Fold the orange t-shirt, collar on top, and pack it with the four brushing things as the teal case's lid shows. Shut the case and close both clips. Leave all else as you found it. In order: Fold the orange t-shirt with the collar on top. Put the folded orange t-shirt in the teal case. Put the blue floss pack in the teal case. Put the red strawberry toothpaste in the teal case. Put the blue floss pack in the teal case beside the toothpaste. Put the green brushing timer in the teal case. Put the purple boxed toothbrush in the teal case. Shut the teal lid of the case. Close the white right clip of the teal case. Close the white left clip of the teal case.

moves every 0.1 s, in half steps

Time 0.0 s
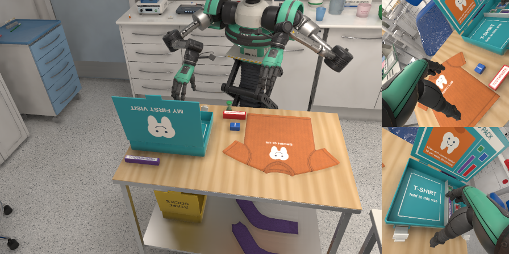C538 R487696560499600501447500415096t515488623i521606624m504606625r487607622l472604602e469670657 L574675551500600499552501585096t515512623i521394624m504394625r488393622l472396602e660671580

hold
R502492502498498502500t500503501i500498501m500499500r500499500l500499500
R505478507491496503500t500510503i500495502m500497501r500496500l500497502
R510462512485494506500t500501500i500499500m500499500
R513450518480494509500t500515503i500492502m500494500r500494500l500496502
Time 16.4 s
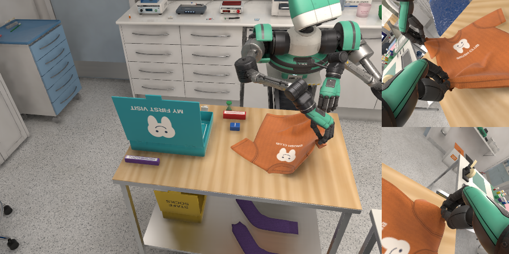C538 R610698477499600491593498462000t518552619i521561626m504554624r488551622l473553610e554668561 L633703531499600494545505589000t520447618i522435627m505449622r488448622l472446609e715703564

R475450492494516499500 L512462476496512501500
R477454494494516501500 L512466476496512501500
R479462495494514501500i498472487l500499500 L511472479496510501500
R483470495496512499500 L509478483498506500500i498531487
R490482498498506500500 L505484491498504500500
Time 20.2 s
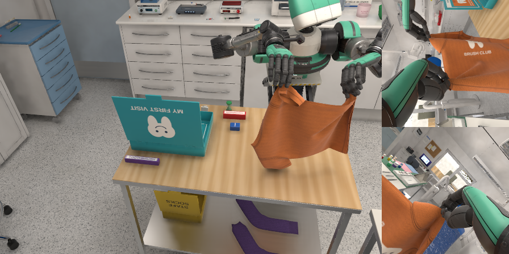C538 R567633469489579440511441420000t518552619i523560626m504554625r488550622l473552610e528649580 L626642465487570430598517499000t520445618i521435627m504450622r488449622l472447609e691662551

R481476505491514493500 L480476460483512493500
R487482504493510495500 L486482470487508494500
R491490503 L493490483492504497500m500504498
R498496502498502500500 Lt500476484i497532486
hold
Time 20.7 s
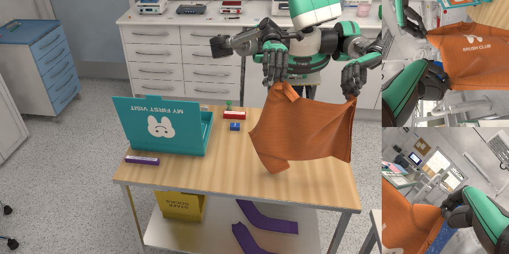C538 R564629470487577437502437423000t518552619i523560626m504554625r488550622l473552610e528649581 L622638458485564425599513492000t521445618i522435627m504452621r488449622l472447609e683654552

Lr500501500l500501500
hold
hold
L500498502
L500496502
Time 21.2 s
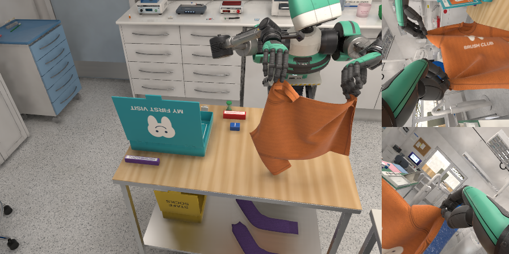C538 R564629470487577437502437423000t518552619i523560626m504554625r488550622l473552610e528649581 L622638458485564425599513492000t520445618i521435627m504452622r488450622l472448609e683654552

hold
hold
hold
hold
hold
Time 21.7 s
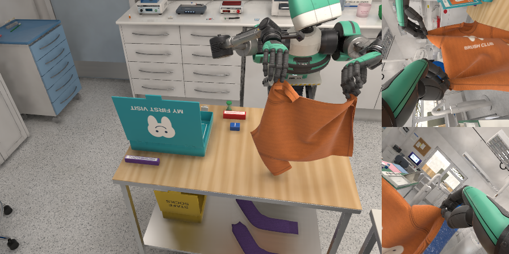C538 R564629470487577437502437423000t518552619i523560626m504554625r488550622l473552610e528649581 L622638458485564425599513492000t520445618i521435627m504452622r488450622l472448609e683654552

hold
hold
hold
hold
hold
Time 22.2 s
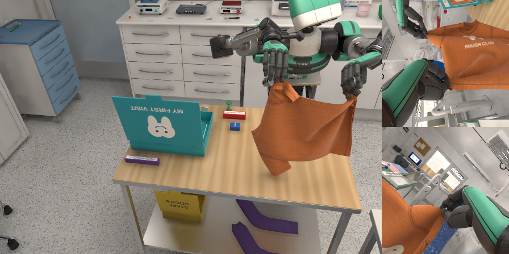C538 R564629470487577437502437423000t518552619i523560626m504554625r488550622l473552610e528649581 L622638458485564425599513492000t520445618i521435627m504452622r488450622l472448609e683654552

hold
hold
hold
hold
hold
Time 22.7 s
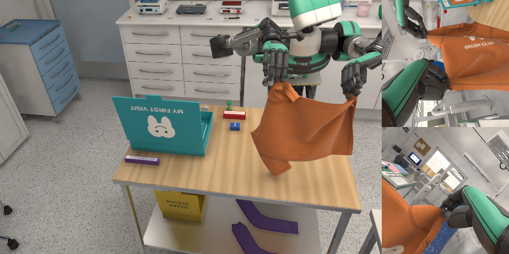C538 R564629470487577437502437423000t518552619i523560626m504554625r488550622l473552610e528649581 L622638458485564425599513492000t520445618i521435627m504452622r488450622l472448609e683654552

hold
hold
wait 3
R503504509502500498500 L503504509502502500500
R503510519506500499500 L505512519504502499500
R506516529508500499500 L508522529509502497500
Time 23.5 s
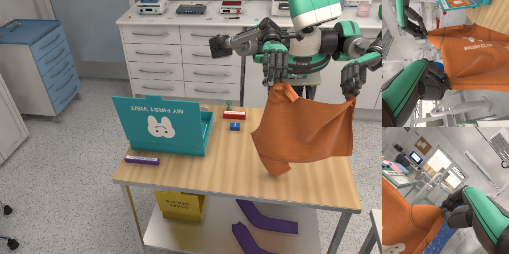C538 R564631472488578439502439421000t518552619i523560626m504554625r488550622l473552610e527649582 L623640460485566426599513491000t520445618i521435627m504452622r488450622l472448609e685656552

R509520536510502498500 L509528536510500498500
R510526542515500496500 L510534542513500496500
R511530544517500496500 L511536544515502496500
R509532546516500498500 L511538546515502496500
R511534544514500498500e485500518 L509538546515502496500
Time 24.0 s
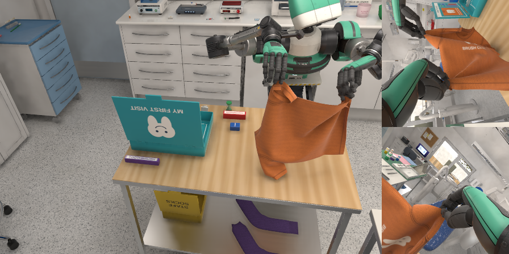C538 R567638483489585448500448415000t518552619i523560626m504555625r488550622l473552610e523651585 L626649471487574434599511492000t520445618i521435627m504452621r488450622l472448609e692665550

R509534544514500498500 L509538546515502496500i499533486
R509534544517500496500 L509538544515502496500
R509536544517500496500 L509538544515502496500e530526505
R510536542517500496500 L512540542515502496500
R510538542517500496500 L510540542517502496500
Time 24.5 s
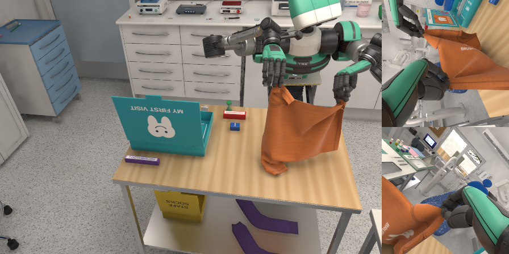C538 R569648494492591460499460409000t518553619i523560626m504555625r488550622l473552610e520652589 L628659482488581443599508491000t520445618i521435627m504452621r488450622l472448609e700673551

R510538542517500496500 L510540542517500496500
R508540540517500496500 L510540542515500496500
R508540540517500496500 L510540542515500496500
R510542540519500497500 L510540540515502496500
R510542540519500497500 L508540540515502496500
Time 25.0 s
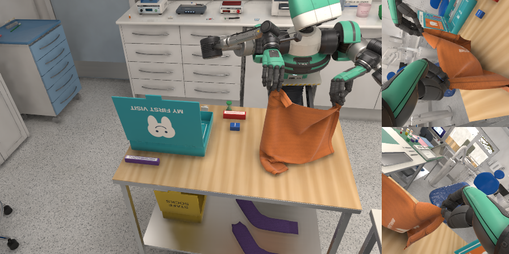C538 R571657503495596471498471404000t518553619i523560626m504555625r488550622l473552610e517655592 L630669492490587453599507492000t520445618i521435627m504452621r488450622l472448609e705680553

R510544538519500497500e490504511 L508542540514502498500
R506546537516500498500e490504515 L508542540514500498500
R506546537516500498500 L508542540515500496500
R508546538517498496500 L508542540515500496500
R508546538519500497500 L508542538515502496500
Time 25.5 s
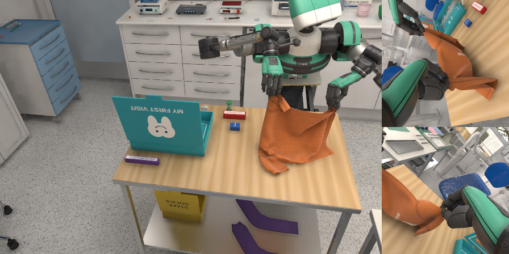C538 R574670514498599487498487401000t518553619i523560626m504555625r488550622l473552610e515657596 L633681503493593464600505492000t520445618i521435627m504452621r488450622l472448609e709687555

R508546538519500497500 L508542538515502496500
R508546538519500497500 L508542538515502496500
R508546538517500496500 L508542540514500498500
R508544540517500496500 L508542540514500498500
R508544540515500496500 L508542540515502496500
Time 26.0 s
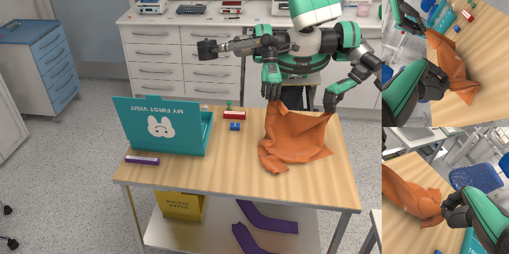C538 R576682525500600501497502400000t518553619i523560626m504555625r488550622l473552610e513660598 L635691513495597476600503492000t520445618i521435627m504452621r488450622l472448609e714694559

R506544539515500496500 L508542540515502496500
R506546537514500498500 L508542538515502496500
R508546538516500498500 L508542538515502496500
R508544538514500498500e494502513 L508542540515502496500
R508544538515500496500e494502515 L508542540517502496500
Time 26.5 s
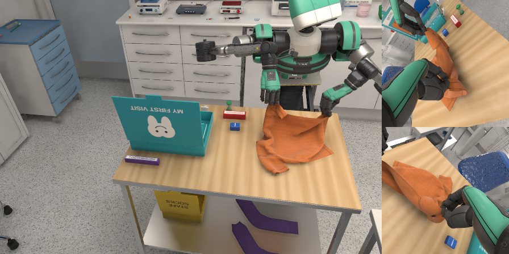C538 R578693534503599514497514401000t518553618i523560626m504555625r488550622l473552610e511662601 L637703523498599488600501491000t520445618i521435627m504452621r488450622l472448609e717700563

R506544539515500496500e494506515 L506542539516502498500
R506544537514498498500e494510511 L506540537514502498500
R505540533512500498500e494510511 L507538533512502498500
R506532525510500498500e497510506 L506530525510502498500
R505524519508500499500 L503522519509502497500
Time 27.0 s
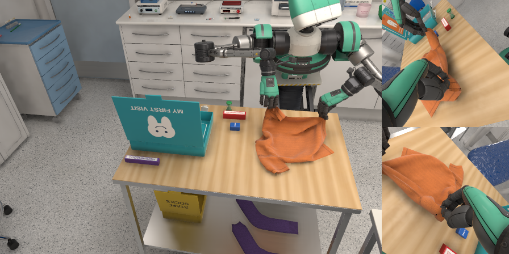C538 R580703543505597524498524403000t518553618i523560626m504555625r488550622l473552610e509664605 L638712531499600499599501489000t520445618i521435627m504452621r488450622l472448609e720705568

R502512510 L502510510
R499504506502500500500 L501504506
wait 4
L500498500
hold
hold
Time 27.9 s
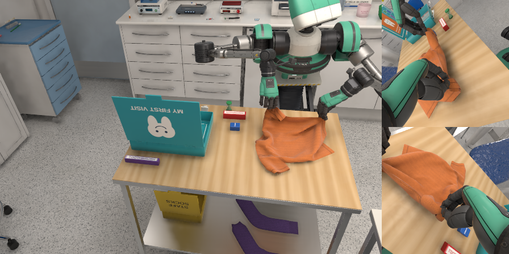C538 R580704544505597525498525403000t518553618i523560626m504555625r488550622l473552610e509665605 L639713532500600500599500489000t520445618i521435627m504452621r488450622l472448609e721706568

R500498498 L500498500
R499490492496498501500 L497492493496500501500
R494480485490496500500 L494482485491500503500
R492468474481494503500 L492470474486500502500
R489462468477494505500 L489462468481500503500
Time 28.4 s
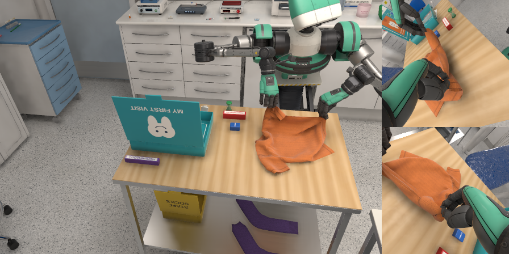C538 R579700540503598517500517401000t518553618i523560626m504555625r488550622l473552610e509665605 L637709528499600493599500489000t520445618i521435627m504452621r488450622l472448609e720704567

R488454462473492504500 L486458461479500505500
R484450459473490504500 L486456457479500505500
R482448459471490506500 L487454455477500505500
R484450459471490506500 L485452455475500504500
R486450459469492505500 L485452455475500504500
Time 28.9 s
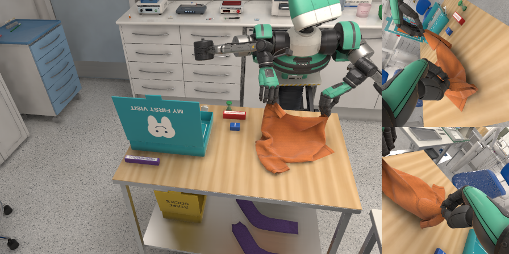C538 R575688529498600494508494401000t518553618i523560626m504555625r488550622l473552610e509664607 L634697517495596474599502488000t520445618i521435627m504452621r488450622l472448609e716699562

R484450457471492506500 L485454455477500505500
R484448457471490508500 L485454453477502505500
R484448459472490508500 L485454451475502504500
R484450459470490510500 L483454451475504502500
R484450459470490510500 L483456451475504502500
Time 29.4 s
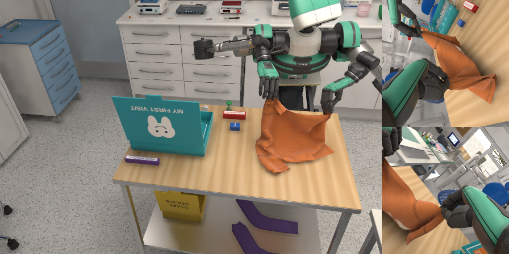C538 R570675517492595469518471406000t518553618i523560626m504554625r488550622l473552610e508663608 L630686504491589456599503486000t520445618i521435627m504452621r488450622l472448609e711693558

R484450459472488510500 L484456449477504503500
R484450459472488510500e497494508 L484456449477502505500
R484452461472490508500 L485458451477502503500
R485456465474492508500 L487462453477502503500
R488466472481494507500 L488470462481502503500
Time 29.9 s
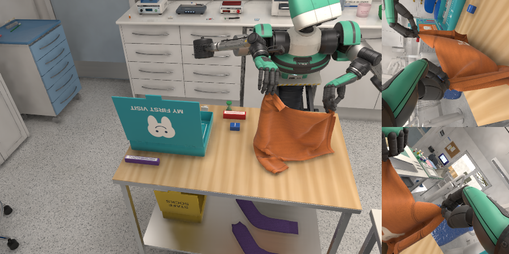C538 R566663506489585448529453417000t518553618i523560626m504554625r488550622l473552610e508662609 L626675491488579440599502483000t520445618i521435627m504452621r488450622l472448609e706687554

R493474479485494506500 L490476472488502502500
R496484487 L496486485
L499494496
R500498502498500500500 L500500500498500502500
hold
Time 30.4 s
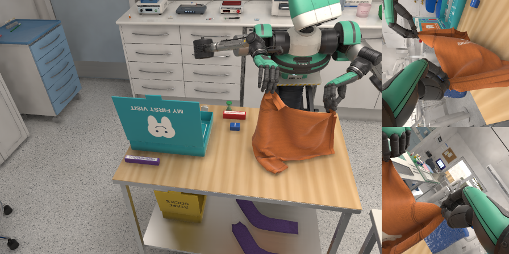C538 R565660504488582444532449420000t518553618i523560626m504554625r488550622l473552610e508662608 L625673488487576437598503483000t520445618i521435627m504452621r488450622l472448609e704685554

hold
hold
hold
hold
hold
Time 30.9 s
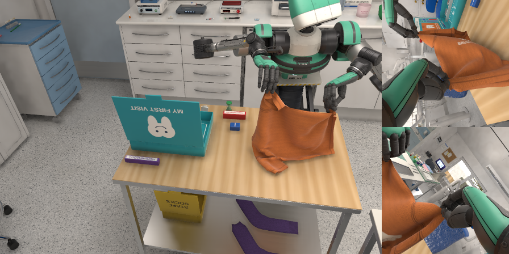C538 R565661504488582444532449420000t518553618i523560626m504554625r488550622l473552610e508662609 L625673488487576437598503483000t520445618i521435627m504452621r488450622l472448609e704686554

hold
hold
hold
hold
hold
R499494492 L496486483498500500500
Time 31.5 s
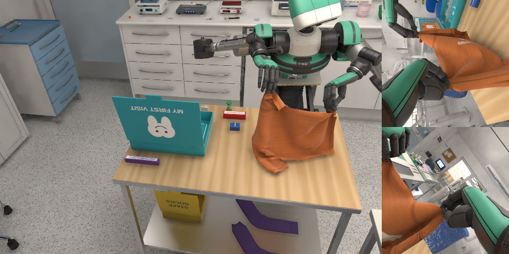C538 R565661504488582444532449420000t518553618i523560626m504554625r488550622l473552610e508662609 L625673488487576437598503483000t520445618i521435627m504452621r488450622l472448609e704686554

R499490482 L493472465496500499500
R498486473498500500500 L488460446494500499500
R496486471 L487458437492502499500
R496486473496500499500 L485456437490502500500
R499488478 L488460444488502500500
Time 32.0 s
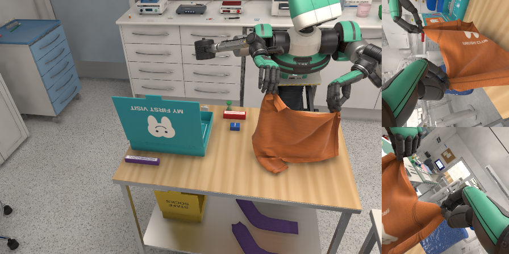C538 R565657497488581443532448420000t518553618i523560626m504554625r488550622l473552610e510662604 L622663474486573433598501481000t520445618i521435627m504452621r488450622l472448609e695676551

R502492484496500501500 L491468456488502500500
R504496488 L493478467488502500500
R507500495500500500500 L495488483
R508502501504498499500 L499498496
R510512512508498499500 L502512514504502499500
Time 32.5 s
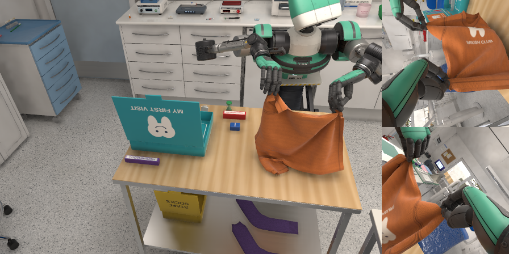C538 R566657496489582443532449420000t518553618i523560626m504554625r488550622l473552610e511661602 L620660468486569429598500480000t520445618i521435627m504452621r488450622l472448609e690671550

R512524524514498498500 L506528529509502495500
R519538535516498498500 L507540546513502494500
R522544542518498499500 L508550554515502494500e536536505
R524548544518498499500e491500517 L509552558515502496500
R524546544518496499500 L510552556515502496500
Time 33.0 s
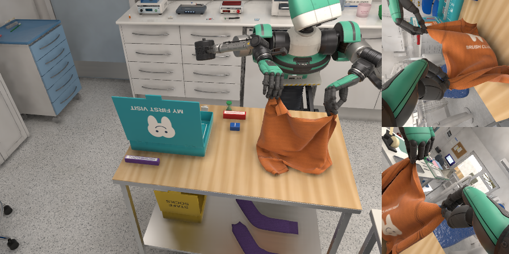C538 R571668505491589455533460414000t518553618i523560626m504554625r488550622l473552610e510662604 L622671480487577437598498478000t520445618i521435627m504452621r488450622l472448609e697678551

R524540542519496497500 L508546554517502496500
R525540538521498497500 L507544550519504495500
R527538534521498497500 L505540547519504495500
R529536533521496497500 L505540547519502495500
R533536535521496497500 L503540547517502495500
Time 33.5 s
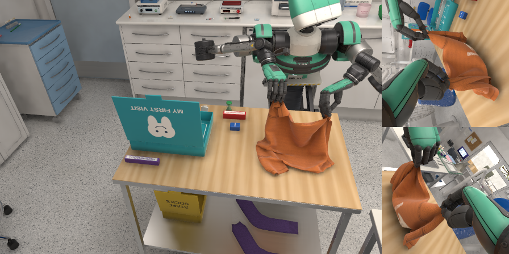C538 R578678515494595471534474410000t518554618i523560626m504554625r488550622l473552610e510662604 L623682493489585449597498476000t520445618i521435627m504452621r488450622l472448609e702686553

R533536535519498497500 L503540547517502495500
R533536535519498497500 L503540547519502495500
R531536535521496497500 L505540547519502495500
R529536535521496497500 L505540547519504495500
R527536534521498497500 L505540547519504495500
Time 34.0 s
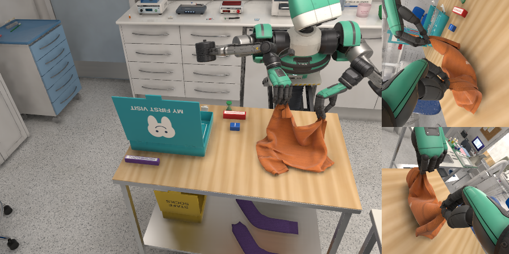C538 R586687524497599487536489407000t517554618i523560626m504554625r488550622l473552610e511663602 L624693505492593463596497473000t520445618i521435627m504452621r488450622l472448609e705691555

R523536534521498495500 L507540548519502495500
R521536534521498495500 L509540546519502495500
R519538535523498495500 L509540546523500495500
R517536537523500495500 L509538546525500496500
R515536535525500496500 L509538546525500496500
